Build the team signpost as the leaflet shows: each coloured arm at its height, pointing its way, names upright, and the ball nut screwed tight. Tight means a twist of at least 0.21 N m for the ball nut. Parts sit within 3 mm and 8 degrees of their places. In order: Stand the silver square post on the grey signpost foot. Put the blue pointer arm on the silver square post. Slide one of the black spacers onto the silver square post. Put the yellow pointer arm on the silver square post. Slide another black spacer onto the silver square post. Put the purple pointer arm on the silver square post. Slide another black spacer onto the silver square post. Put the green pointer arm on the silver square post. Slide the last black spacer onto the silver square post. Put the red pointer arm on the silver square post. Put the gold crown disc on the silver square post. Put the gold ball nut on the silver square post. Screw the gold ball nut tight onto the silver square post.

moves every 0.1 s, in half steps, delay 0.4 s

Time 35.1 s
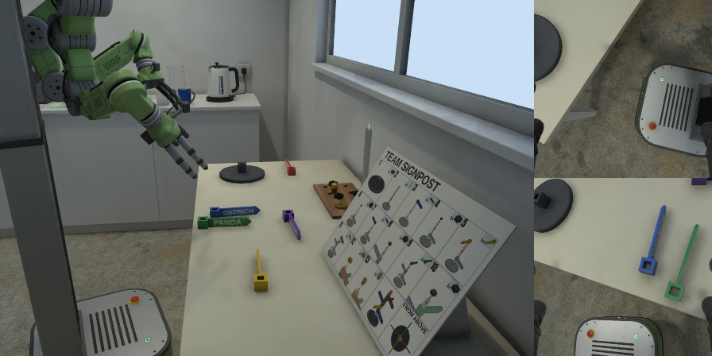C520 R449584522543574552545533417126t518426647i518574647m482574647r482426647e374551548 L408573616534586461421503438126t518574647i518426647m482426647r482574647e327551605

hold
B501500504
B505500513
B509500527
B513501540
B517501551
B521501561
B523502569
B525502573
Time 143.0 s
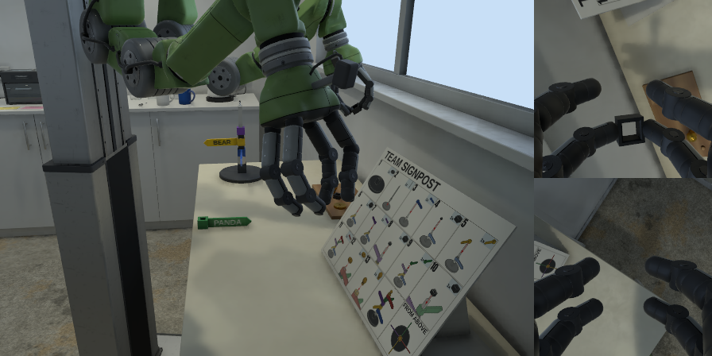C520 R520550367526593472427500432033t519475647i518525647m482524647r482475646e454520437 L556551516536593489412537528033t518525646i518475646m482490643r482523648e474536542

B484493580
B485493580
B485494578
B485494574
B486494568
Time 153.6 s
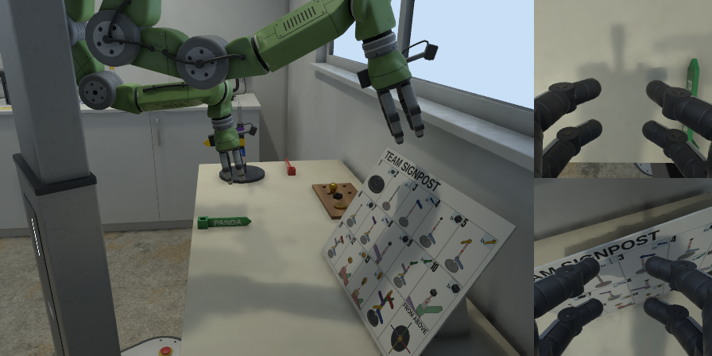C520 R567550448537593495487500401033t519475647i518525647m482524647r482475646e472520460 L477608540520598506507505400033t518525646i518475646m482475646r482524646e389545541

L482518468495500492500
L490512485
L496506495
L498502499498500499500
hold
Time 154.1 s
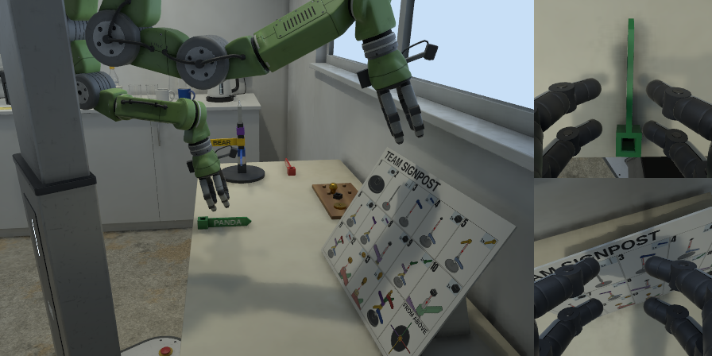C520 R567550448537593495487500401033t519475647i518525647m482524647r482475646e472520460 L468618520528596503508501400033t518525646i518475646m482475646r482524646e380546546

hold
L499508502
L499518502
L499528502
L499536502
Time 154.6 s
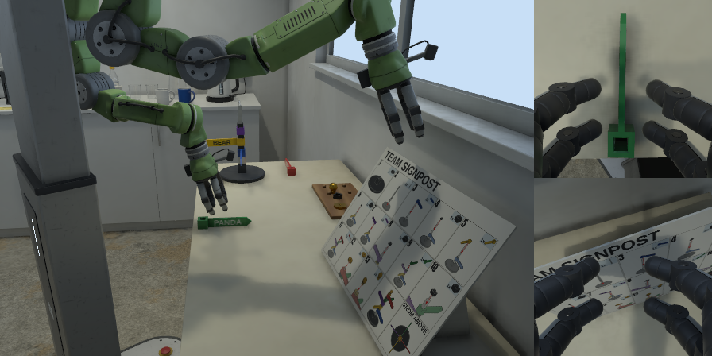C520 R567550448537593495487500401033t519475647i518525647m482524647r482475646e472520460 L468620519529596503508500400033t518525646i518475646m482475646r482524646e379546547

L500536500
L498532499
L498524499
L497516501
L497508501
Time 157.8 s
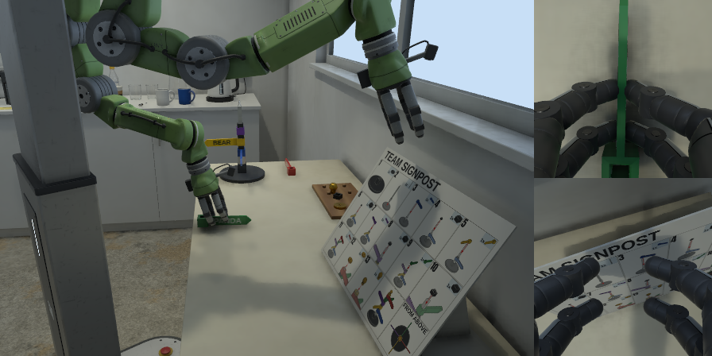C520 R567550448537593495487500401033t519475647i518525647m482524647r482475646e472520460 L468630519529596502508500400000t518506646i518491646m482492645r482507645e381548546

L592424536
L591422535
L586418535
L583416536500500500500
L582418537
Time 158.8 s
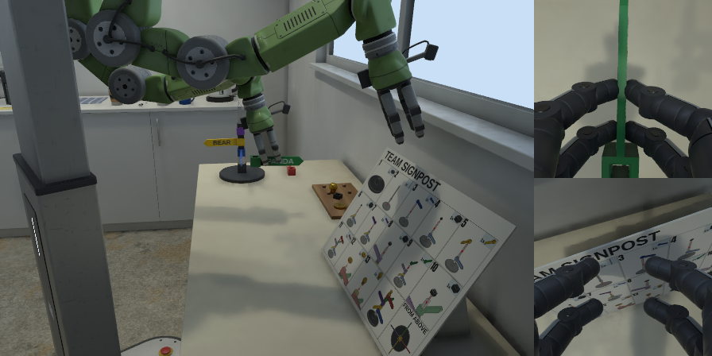C520 R567550448537593495487500401033t519475647i518525647m482524647r482475646e472520460 L507589534529596500508498400000t518506646i518491646m482492645r482507645e412540540

L504490505
hold
hold
hold
B501502500
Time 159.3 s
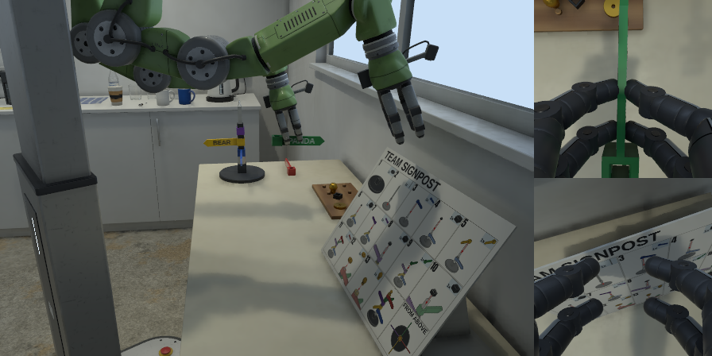C520 R567550448537593495487500401033t519475647i518525647m482524647r482475646e472520460 L520578539528596500508498400000t518506646i518491646m482492645r482507645e426534541

B504507500
B509515500
L495500504498500499500 B515524501
L495500509 B519532501
B523539501
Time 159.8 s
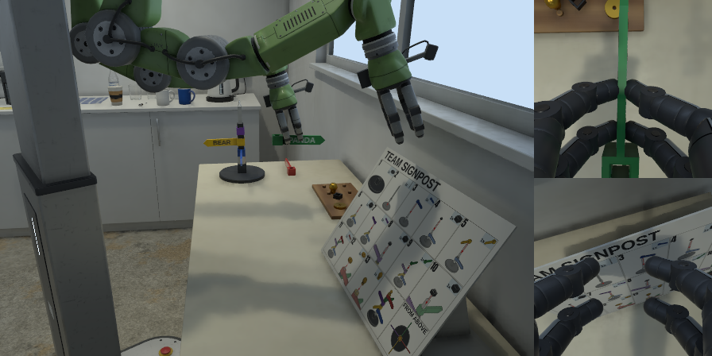C520 R567550448537593495487500401033t519475647i518525647m482524647r482475646e472520460 L520578540528596500508498400000t518506646i518491646m482492645r482507645e426533541

B527544501
B531549501
B533554501
B534557501
B535559502
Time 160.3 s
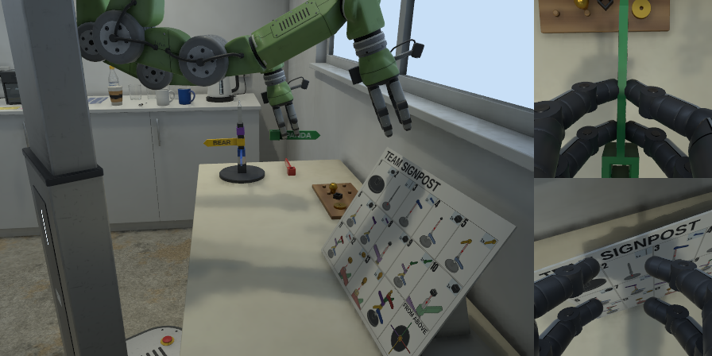C520 R565550464537593495488500401033t519475647i518525647m482524647r482475646e470519477 L517578556528596500508497400000t518506646i518491646m482492645r482507645e424534557

B536560502
Li500540470r500465476 B536560501
B536558501
B534555501
B531552501
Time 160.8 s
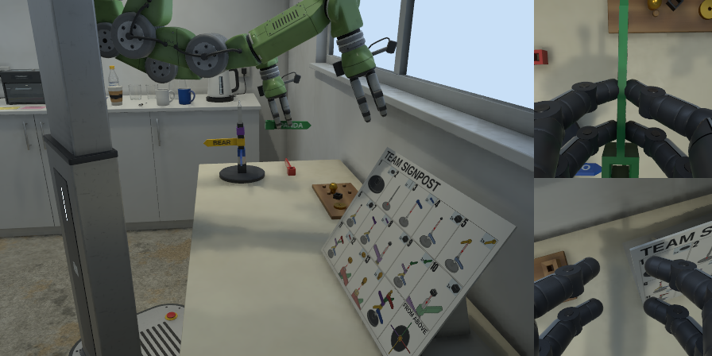C520 R562550499537593495488500401033t519475647i518525647m482524647r482475646e467520511 L514578590528596500508497400000t518506646i518491646m482492645r482507645e420534591

B528547501
B525541501
B521535501
B517528501
B512520501
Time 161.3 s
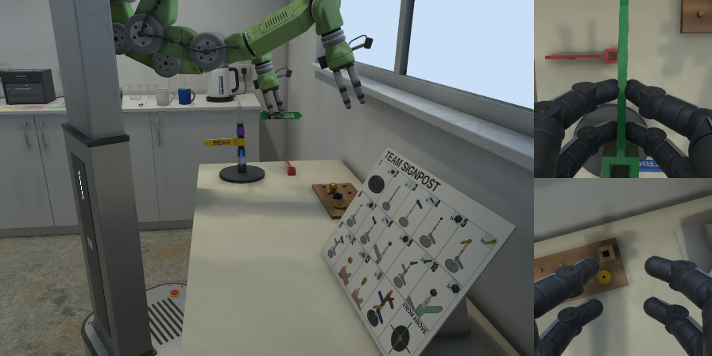C520 R558550535537593495488499401033t519475647i518525647m482524647r482475646e463520546 L509578627528596500509497400000t518506646i518491646m482492645r482507645e416534627

L500498496 B507512500
hold
hold
hold
hold
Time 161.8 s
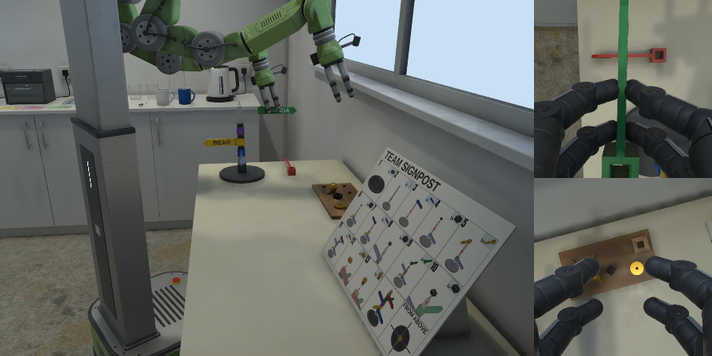C520 R555549557538593495489499401033t519475647i518525647m482524647r482475646e461520567 L506578648528596500509497400000t518506646i518491646m482492645r482507645e413534647

hold
Lt500472482r500466477
hold
hold
hold
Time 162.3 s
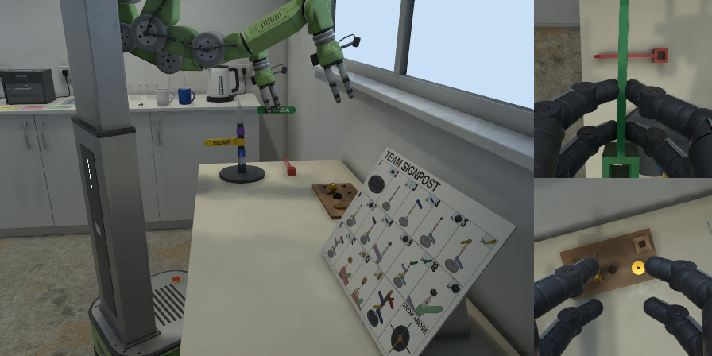C520 R556550556537593496489500401033t519475647i518525647m482524647r482475646e460520568 L507578647528596500509498400000t518506646i518491646m482492645r482507645e413534648

L490490489
L481478477502500501500
L467460462504502500500
L456442448504502500500
L447426440504502500500
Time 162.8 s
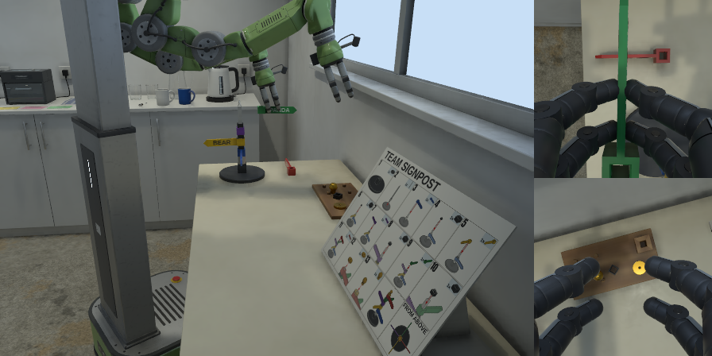C520 R556550557537593495489500401033t519475647i518525647m482524647r482475646e460520568 L507578648528596500509497400000t518506646i518491646m482492645r482507645e413534648

L445420437503504499500
L447438436501504498500i500541469m500537475
L451464441499504497500
L466488456
L480504474498502499500
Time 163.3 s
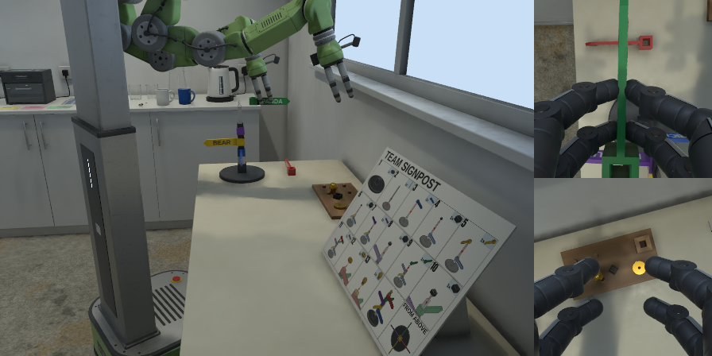C520 R556550557537593495489500401033t519475647i518525647m482524647r482475646e460520568 L498566638529596503508501400000t518506646i518491646m482492645r482507645e407531645

L490508489
hold
hold
L497500501
hold
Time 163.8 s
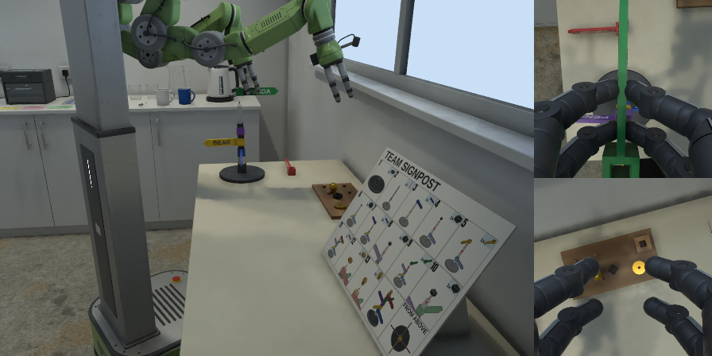C520 R555550557537593496489500401033t519475647i518525647m482524647r482475646e461520568 L488557624531595502505501400000t518506646i518491646m482492645r482507645e400529642

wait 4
Lr500466478
L495498501501500498500
hold
hold
hold
L498508499
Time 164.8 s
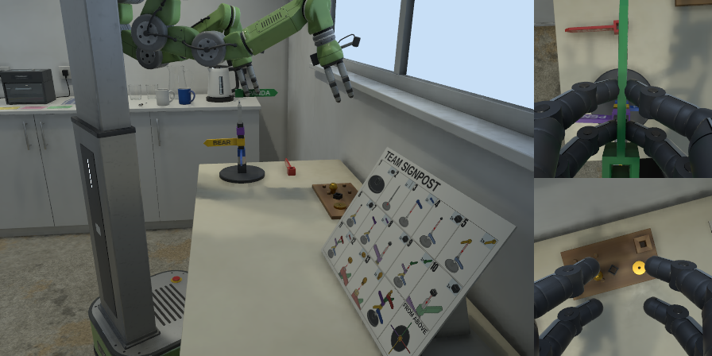C520 R556550557537593495489500401033t519475647i518525647m482524647r482475646e461520568 L488558624531595502505500400000t518506646i518491646m482492645r482507645e400529642

L498516499503500499500
L497522501
L497522501
L497520501
Re500498500 L497518501e497516501
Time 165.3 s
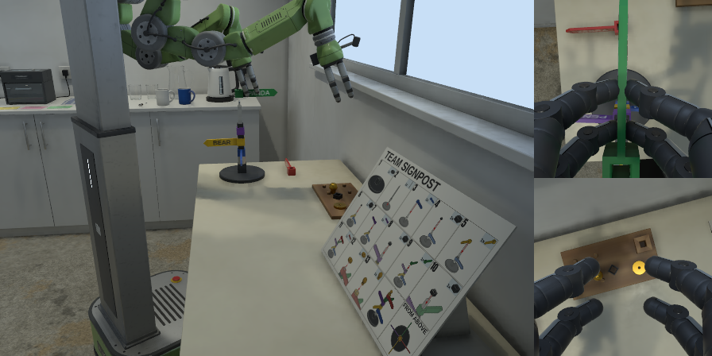C520 R556550557537593496489500401033t519475647i518525647m482524647r482475646e461520568 L488559624532595502505501400000t518506646i518491646m482492645r482507645e399529642

L497518501
L497518501
L497524501
L497534501
L497548501
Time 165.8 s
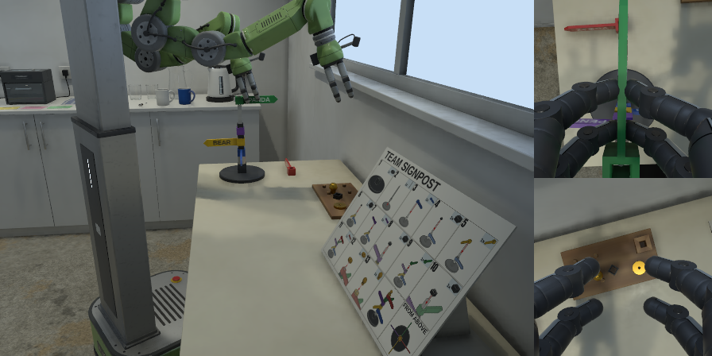C520 R556550557537593495489500401033t519475647i518525647m482524647r482475646e460519568 L488565624532595504505502400000t518506646i518491646m482492645r482507645e398532642

L498558499
L497550501
L497532501t500472481i500541467m500536475r500466478
L497514501
hold
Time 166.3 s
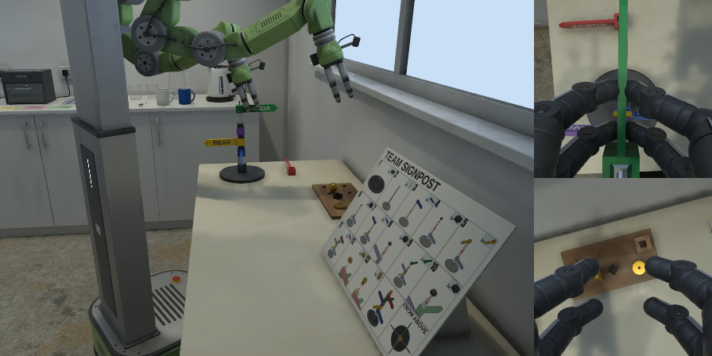C520 R556550557537593496489500401033t519475647i518525647m482524647r482475646e460519568 L488573624532595503505502400000t518506646i518491646m482492645r482507645e397536643

hold
Lt500478487i500533478m500529483r500474485
Lt500492496i500513494m500511495r500490496
Lt500501500i500500501m500499500r500501500
Lt500501500i500499500
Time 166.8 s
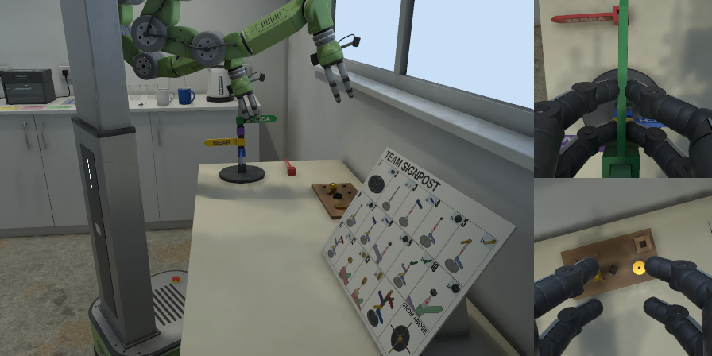C520 R556550557537593496489500401033t519475647i518525647m482524647r482475646e460519568 L488581624532595503505502400000t518506646i518492646m482492645r482507645e396538643

Lt500501500i500499500m500499500r500501500
Lt500501499i500498499m500499499r500501499
Lt500506500i500495500m500495500r500505500
Lt500508500i500493500m500491500r500509500
Li500495500m500494501r500507501
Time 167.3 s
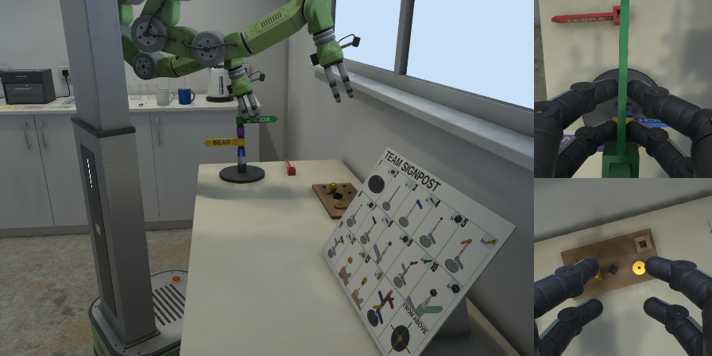C520 R556550557537593496489500401033t519475647i518525647m482524647r482475646e460519568 L488581624532595503505502400004t518509646i518489647m482489646r482509646e395538643

hold
Li500499500
hold
hold
R499510502502502501500 L497484501t500506500i500493500m500494500r500506500
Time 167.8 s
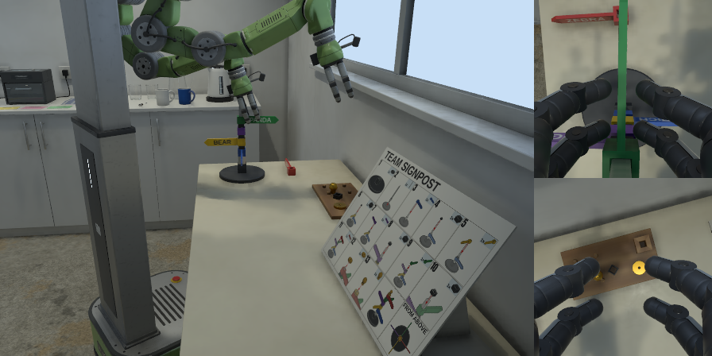C520 R556550557537593496489500401033t519475647i518525647m482524647r482475646e460519568 L488581624532595503505502400018t518517646i518483646m482482646r482517646e395538643

R502526504502506504500 L499468502500498500500t500512500i500488500m500489500r500512500
R507542504501510505500 L503450511499488502500t500516500i500484500m500484500r500516500
R513554505501512505500 L510440527496474502500t500512500i500487500m500487500r500513500
R515560506503514507500 L515444560495464504500
R516560507503514507500 L519454593495462504500
R515560509501514505500 L513462610496466502500
R514560508501514505500e511506502 L505466617497472501500e513492524
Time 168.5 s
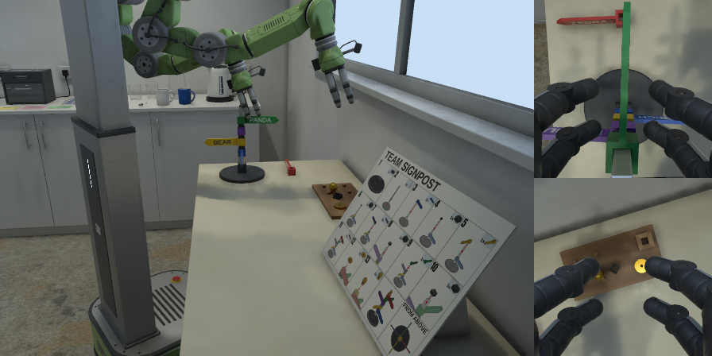C520 R557555557535594495485500401033t519475647i518525647m482524647r482475646e462520568 L488575625531595504509501400041t518529646i518472646m482472647r482528647e397536643

R509560505501514505500 L495468618497476498500
R506560501500514504500 L489470617498478496500
R503562502501514503500 L483472615498480496500
R499562502501514503500 L480470616496482495500
R493562500499514502500 L474470617496484495500
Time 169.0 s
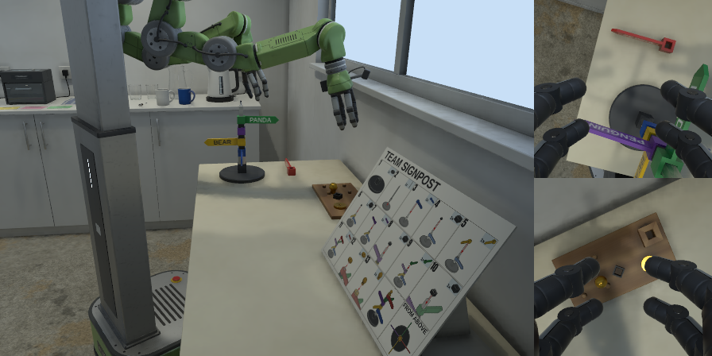C520 R561573559527596493472501404033t519475647i518525647m482524647r482475646e468523569 L493564649527596509538497408055t518536646i518464646m482464647r482535646e403530647

R490562501498516499500 L469472614494484494500
R486564501498516499500e496512502 L465470614494484494500e502492536
R485562502498516496500 L460470614494486494500e504492540
R488562504496516495500e492510502 L457470612492486493500e500488542
R490562506495516492500 L453472610491486492500
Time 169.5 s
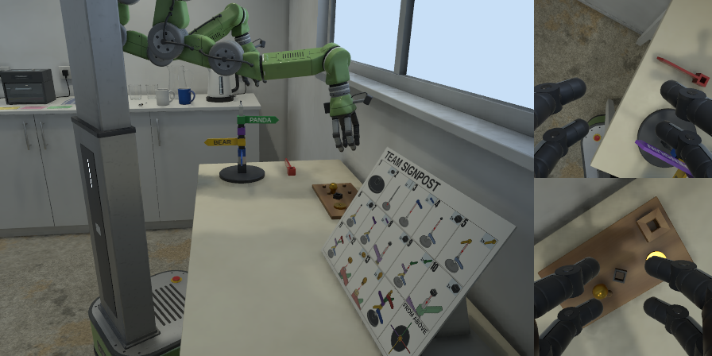C520 R562590559522597490460500409033t519475647i518525647m482524647r482475646e471526569 L489556681529595509554491416055t518536646i518464646m482464647r482535646e403527655

R495560509494516490500 L452470609489486491500
R498558508494514490500 L448470606489486491500
R501542505496510491500 L442468605488486488500
R501526503497506493500 L439470603487488487500e489478561
R499512502 L436468599483486485500
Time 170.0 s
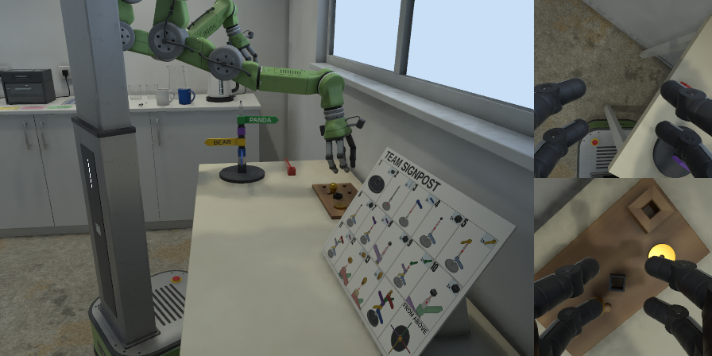C520 R560607560523596484446499416033t519475647i518525647m482524647r482475646e470530570 L479548711534594505564481425055t518536646i518464646m482464647r482535646e403524666

R497504501 L437468595480486483500
R498500499501500498500 L443472585478486482500
L452478569480488483500
L468484546485490486500
L482490526489494491500
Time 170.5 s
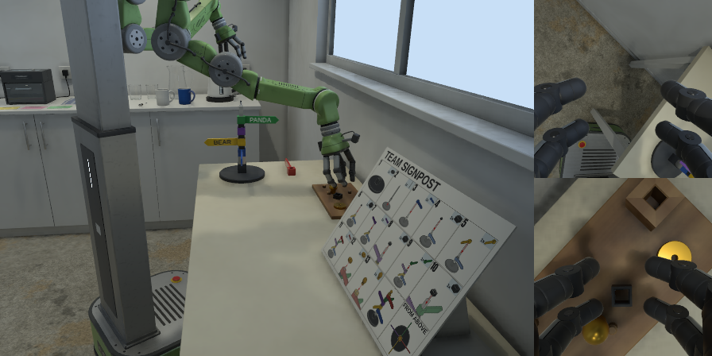C520 R560618561527594479439499421033t519475647i518525647m482524647r482475646e470534571 L465540739544590497569464437055t518536646i518464646m482464647r482535646e400516681

L492494509494496494500
L498496503
R498500499
L499498497500500500500
hold
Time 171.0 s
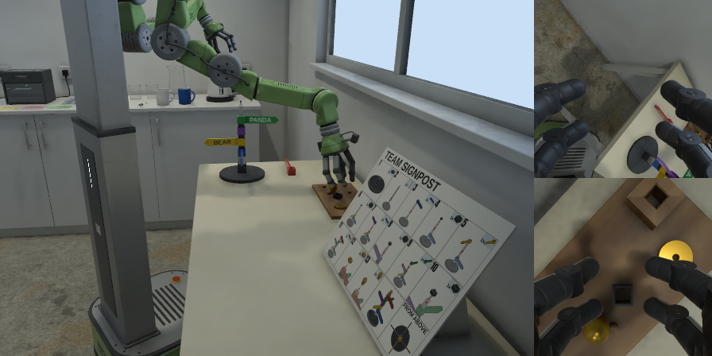C520 R560618561527594479439500421033t519475647i518525647m482524647r482475646e470535571 L455535755556582486568445452055t518536646i518464646m482464647r482536646e395508694

R498498499
hold
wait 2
L498498496
hold
L499498497
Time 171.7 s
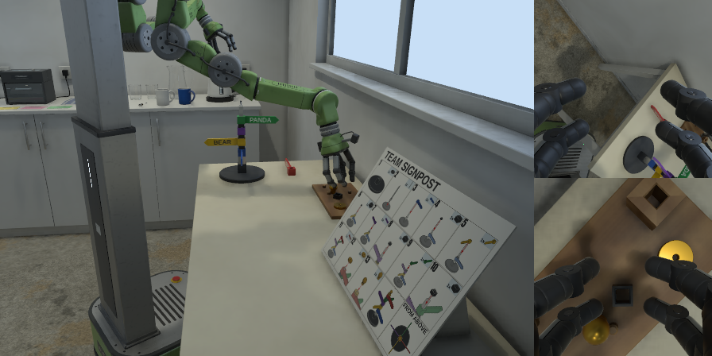C520 R560618561527594479439500421033t519475647i518525647m482524647r482475646e470535571 L455535756557581486568444453055t518536646i518464646m482464647r482536646e395508695

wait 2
R500512500
R500524500
R500534500
R498540499
R498536499
R498524499
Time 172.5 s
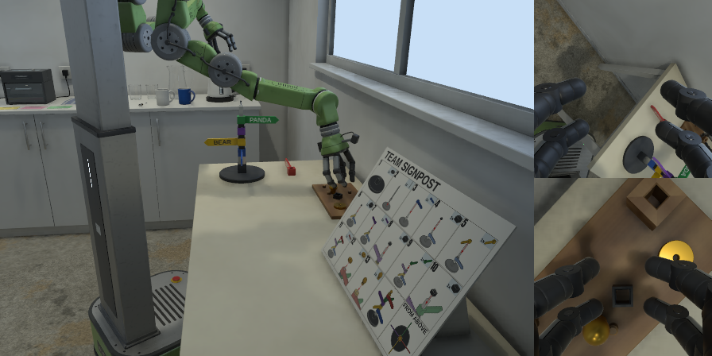C520 R560619561527594479439500421033t519475647i518525647m482524647r482475646e470535571 L455534755557581486568444453055t518536646i518464646m482464647r482536646e395508695

R498512499
L497498498
R498500499500502500500
hold
R498500499500500500500
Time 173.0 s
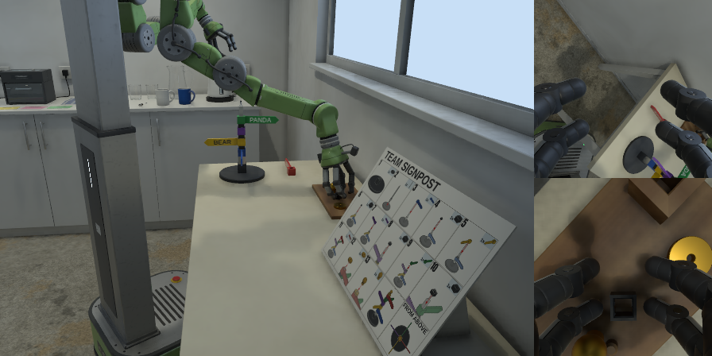C520 R561628561527594479439500421033t519475647i518525647m482524647r482475646e473537572 L455534755557581486568444453055t518536646i518464646m482464647r482536646e395508695

Rr500509500
Rm500497500r500514497
Rm500489499r500516495
Rr500515495
R498500499r500512496
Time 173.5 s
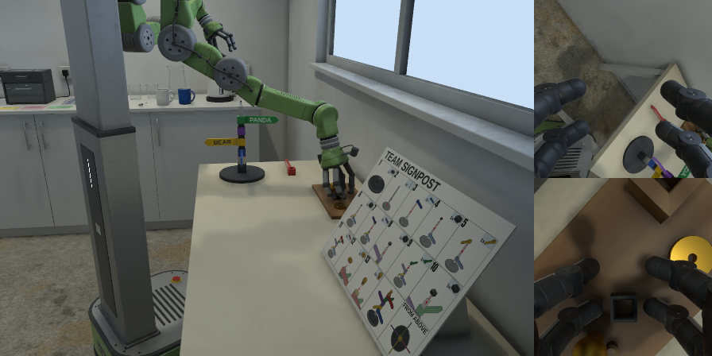C520 R561628561527594479439500421033t519475647i518525647m482524647r482475646e474537572 L455534755557581486568444453055t518536646i518464646m482464647r482536646e395508695

Rr500512496
Rr500512496
Rm500491498
hold
Rm500490498
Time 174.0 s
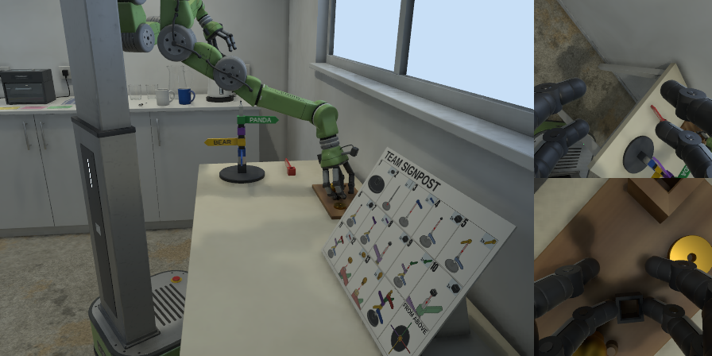C520 R561628561527594479439500421033t519475647i518525647m482522647r482489644e474537572 L455534755557581486568444453055t518536646i518464646m482464647r482536646e395508695

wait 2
R498486499
R498468499500498500500
R501440505499484502500
R499422518494468506500
R500410547493458508500
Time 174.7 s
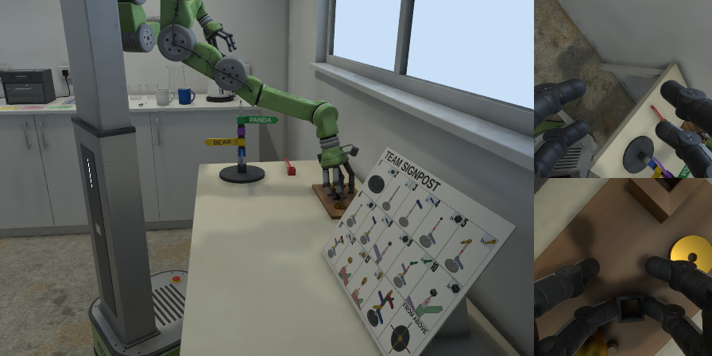C520 R560628562527594479439500421033t519475647i518525647m482523648r482489644e474537572 L455534755557581486568444453055t518536646i518464646m482464647r482536646e395508695

R500408574492452509500
R496414593494452510500
R491424604495456509500
R485432607496458507500
R481436610498460508500
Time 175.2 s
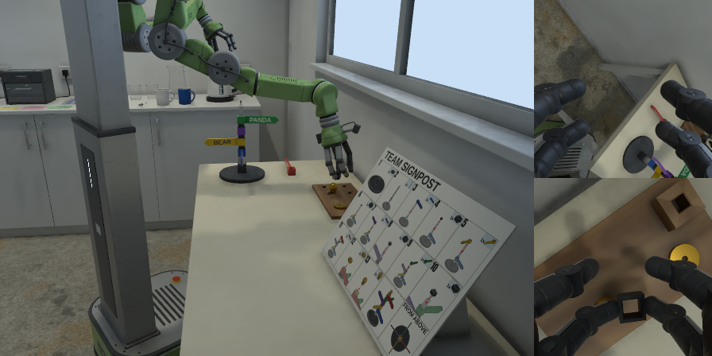C520 R561610569528594482460495409033t519475647i518525647m482523648r482490644e469533572 L455534755557581486568444453055t518536646i518464646m482464647r482536646e395508695

R472440609498462508500
R467442611498462508500
R458446610498462508500
R452446609498462508500e497484528
R443448603500460507500e494496526 Le501500503
